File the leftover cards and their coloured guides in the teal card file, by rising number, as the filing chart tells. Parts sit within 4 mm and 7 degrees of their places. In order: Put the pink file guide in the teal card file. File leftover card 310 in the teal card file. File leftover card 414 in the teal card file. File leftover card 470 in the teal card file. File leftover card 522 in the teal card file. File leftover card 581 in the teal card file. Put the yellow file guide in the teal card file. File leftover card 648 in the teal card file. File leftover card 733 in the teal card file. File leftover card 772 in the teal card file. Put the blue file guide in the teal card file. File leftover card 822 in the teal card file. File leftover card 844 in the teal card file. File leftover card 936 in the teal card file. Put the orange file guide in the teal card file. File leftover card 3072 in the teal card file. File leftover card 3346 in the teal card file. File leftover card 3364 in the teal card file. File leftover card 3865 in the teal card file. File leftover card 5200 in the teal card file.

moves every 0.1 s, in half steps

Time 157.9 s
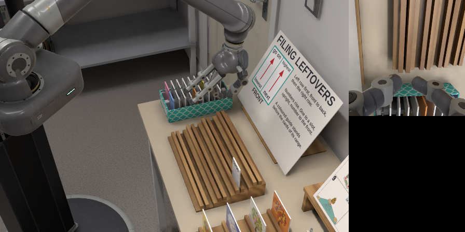C541 R536746557488599497405488473012t500481676i530621661m500516678r470623659e456635573

R505492392500500498500i500504496r500503497
R506492394r500505496
R506490394
R507490392r500502498
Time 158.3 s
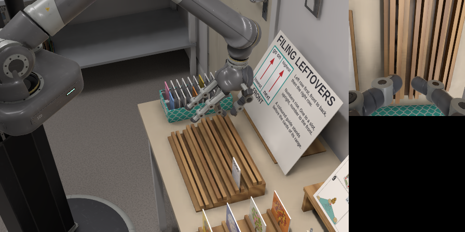C541 R537744533489599497404488473012t500481676i530624657m500516678r470624657e461632563

R508492394500500498500
R506492394
R504492393
R506496394
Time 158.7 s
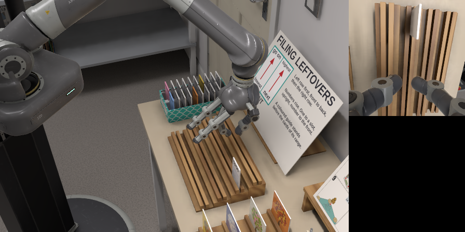C541 R538742509489599497404489473012t500481676i530625657m500516678r470624657e466631551

R507506400
R504518413
R502536444
R501548475500500498500
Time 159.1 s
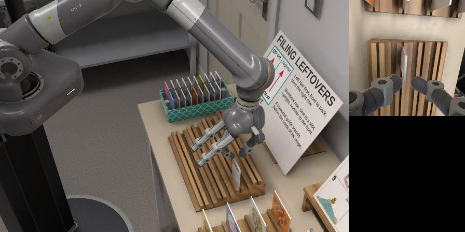C541 R539746490489599497404489473012t500481676i530625657m500517678r470624657e472634540

R501544494
R500528500
R498514500
hold
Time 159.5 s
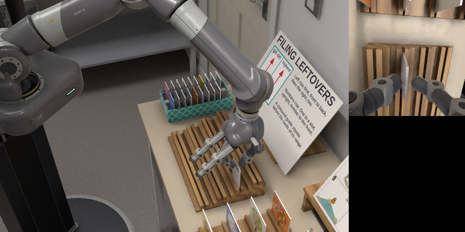C541 R539754489490599497404489473012t500481676i530625657m500517678r470624657e473638540

hold
hold
R500500500t500504500m500497500
R500502502500502500500m500496500
Rt500505500
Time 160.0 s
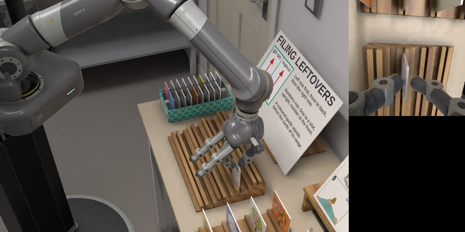C541 R539754489490599497404489474008t500483676i530625657m500515678r470624657e473638540

R500500500t500505500m500496500
R500498498502500500500t500504500m500496500
R500496498t500505500m500496500
R500486500t500502499i500499501m500497499
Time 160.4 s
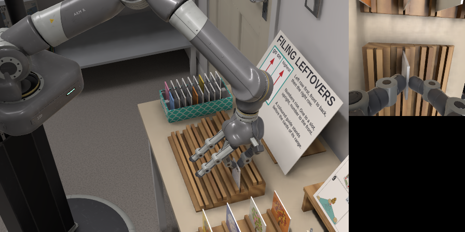C541 R539754489490599498404490474001t500487676i530625657m500512678r470624657e473638539

R498472502t500505497i500495504m500492496r500495504
R498448509t500508496i500493506m500487494r500493506
R498430519i500492506m500487494r500492506e479468519
R500430549t500509496i500492506m500487494r500492506
